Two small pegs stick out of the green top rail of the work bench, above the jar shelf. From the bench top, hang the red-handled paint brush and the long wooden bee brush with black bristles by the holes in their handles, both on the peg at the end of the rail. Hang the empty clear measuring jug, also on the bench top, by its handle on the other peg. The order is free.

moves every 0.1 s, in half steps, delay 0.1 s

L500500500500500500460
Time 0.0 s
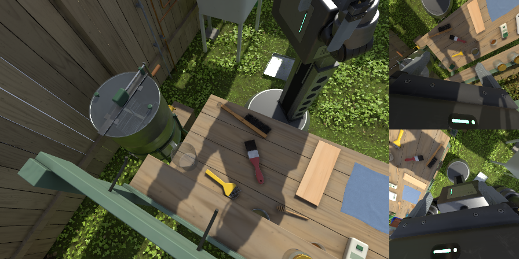C565 R539586430500600500474500596110e553567494 L553586336500600500526500403110e588565393

L504514481500506493460
L508536450501516480460
L510554427502524470460
L511562417501526468471
L509562418501526468500
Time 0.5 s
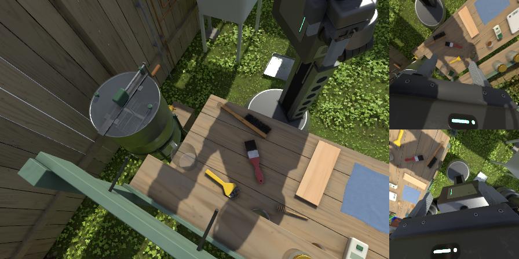C565 R539586430500600500474500596110e553567494 L555595324517599500512498401061e580568386

L512560423501526468500
L513560428502528470500
L513564432503530472500
L510568434504530473500
L507574434503530475500
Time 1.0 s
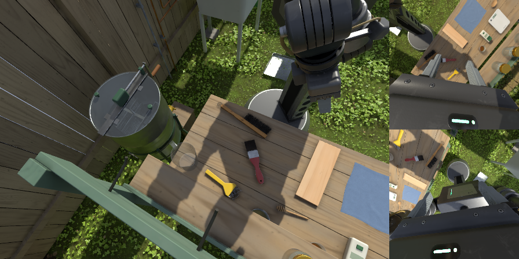C565 R539586430500600500474500596110e553567494 L558612305541591495487501401060e566575377

L505580437504532476500
L503586441505534478500
L501592447504536481500
L499598453504536483500
L497606462503536486500
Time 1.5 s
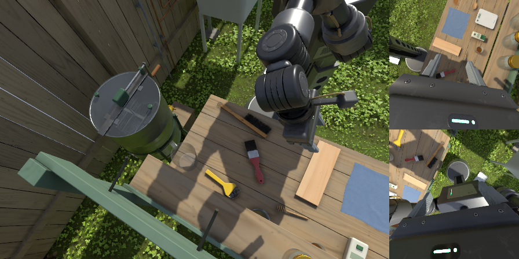C565 R539586430500600500474500596110e553567494 L559634290555582485459510409060e555583372

L493610467504534488500
L490614473505534492500e467532493
L489616479504534495500
L489616486503532501500
L486614493504530502500
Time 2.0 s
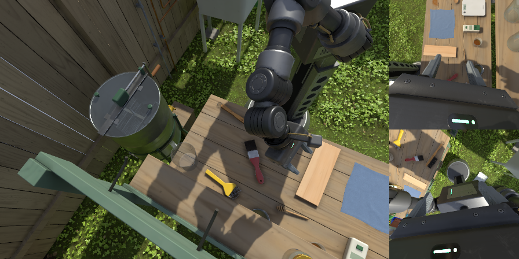C565 R539586429500600500474500596110e553567494 L557664284554579471435517426060e547592369

L484616498504528502500e469538492
L484616501505528504500e462546493
L483618504504528507500e457554497
L481616507504526507500e459558495
L480618510505526508500e457566497
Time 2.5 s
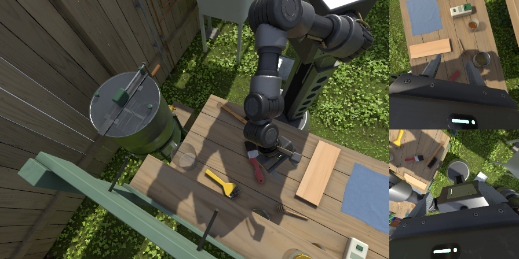C565 R539586430500600500474500596110e553567494 L553691284544582463420517442060e540601368

L480618513506524510500e459570495
L482616516505524511500e460576497
L481616519505522511500e463578498
L480616520506522513500e464586499
L479616523508522512500e471586495
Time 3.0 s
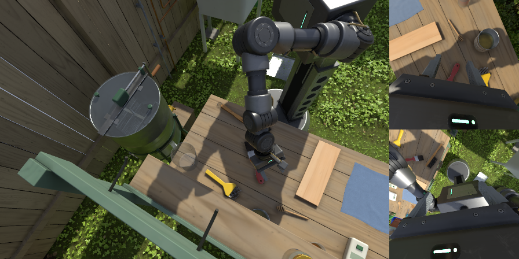C565 R539586430500600500474500596110e553566494 L547724288527587460408511463060e527624367

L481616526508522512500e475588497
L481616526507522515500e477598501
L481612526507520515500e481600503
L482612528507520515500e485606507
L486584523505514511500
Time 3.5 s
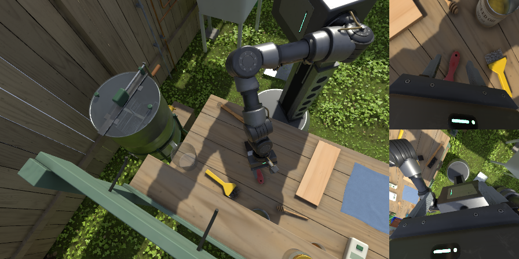C565 R539586430500600500474500596110e554566494 L543753295510592462402502481060e522649367

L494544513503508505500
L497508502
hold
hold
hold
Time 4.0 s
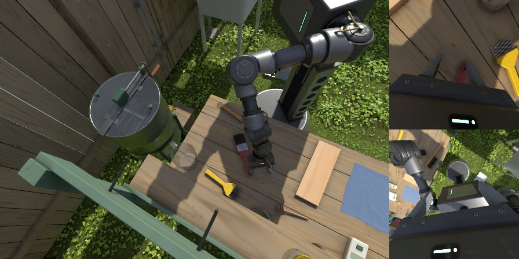C565 R539586430500600500474500596110e554566495 L542759296506593463401500484060e522654367

L498500504
L480500520501498502500
L462498534499494503500
L468496528
L485498514
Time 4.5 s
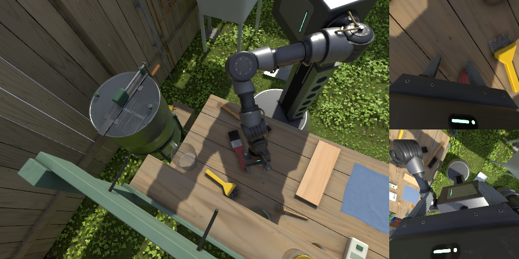C565 R539586430500600500474500596110e554566495 L536759301506593463402499482060e521653372

hold
L500500500
hold
hold
hold
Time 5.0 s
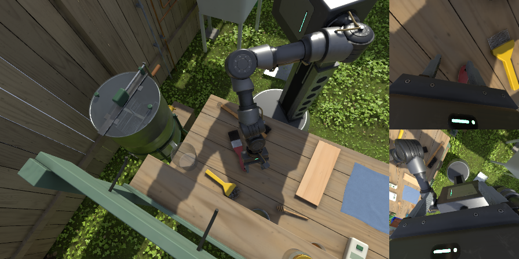C565 R539586429500600500474500596110e554566495 L536759301506593463402499482060e521653373

hold
L475500521500498500500
L451500539
L439500549502496499500
L443500548
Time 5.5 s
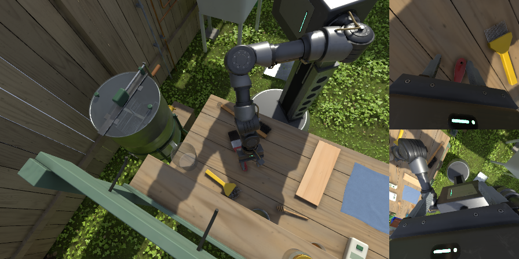C565 R539586429500600500474500596110e554566495 L528759307507593464402500480060e520652379

L464500533499498498500
L484500512
hold
hold
L500500500
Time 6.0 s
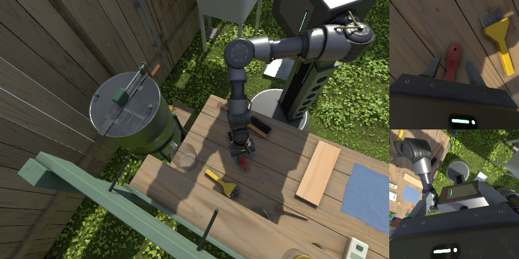C565 R539586429500600500474500596110e554566495 L524759311508593463402500479060e520652383

hold
hold
hold
L503518491
L505534482501498502500
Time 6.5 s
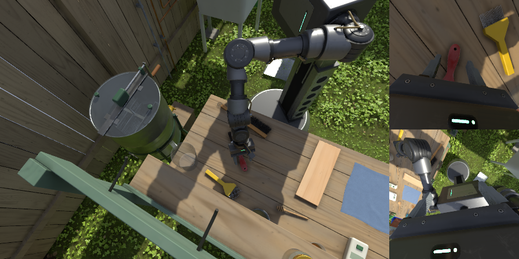C565 R539586430500600500474500596110e554566495 L523760311508593463402500479060e520653383

L505536485
L500528493
L500522500
L501520502
L501512502
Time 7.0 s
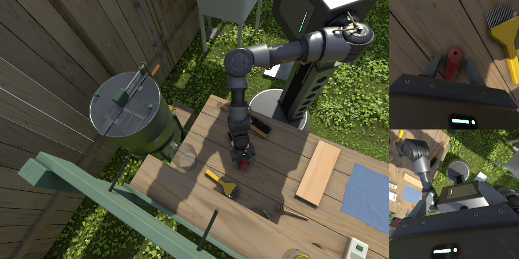C565 R539586430500600500474500596110e554566495 L524767309508593464402500478060e520659380

hold
hold
hold
hold
hold
L500504500500500500460
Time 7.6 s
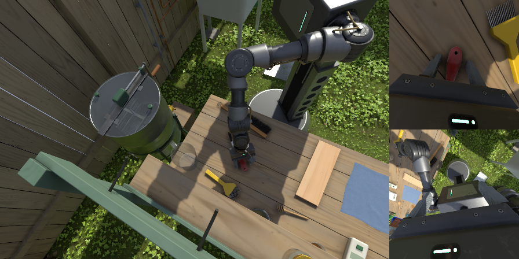C565 R539586430500600500474500596110e554566495 L524767309508593464402500478060e520659380

L500504500500500500460
L500504500500500500460
L502504499500500500460
L502504499500500500470
hold
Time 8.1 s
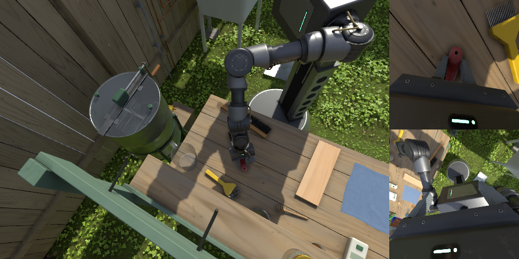C565 R539586430500600500474500596110e554566495 L524767309508593463402500478030e520659380

hold
Le500512507
Le500526519
L502494499e500522522
L502468499
L498436494501502502500
L495408482503504505500
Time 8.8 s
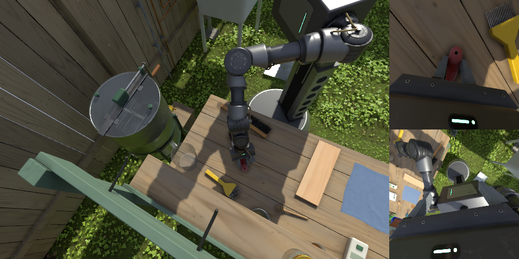C565 R539586429500600500474500596110e553567494 L524763309508593463402500479030e520658384

L495398470507508507500
L495394463508510509500
L495390458508510509500
L494390461505510508500
L492388462504512509500e522412467
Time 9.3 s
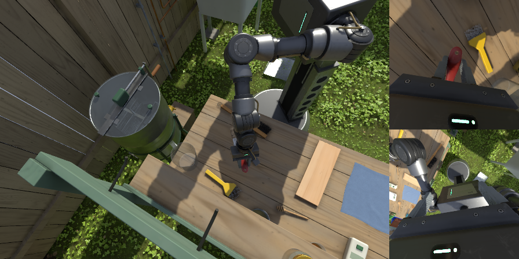C565 R539586430500600500474500596110e553567494 L523737301499595468401494486030e522637376

L494388466503512508500e527410471
L494384468501512509500
L495384470499512510500
L494384473497512509500
L494384475495512508500
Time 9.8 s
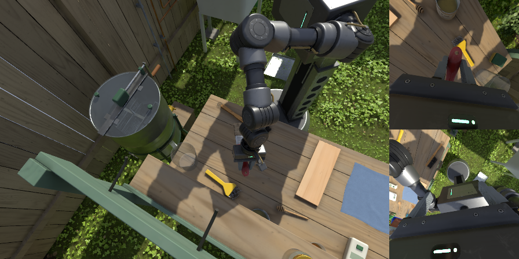C565 R539586430500600500474500596110e553567494 L521708292488594469401486497030e530616371

L490382478493514507500
L489382479491514508500
L486384478489512509500e538438507
L483382478487512509500e539442508
L479382475484514508500e535450511
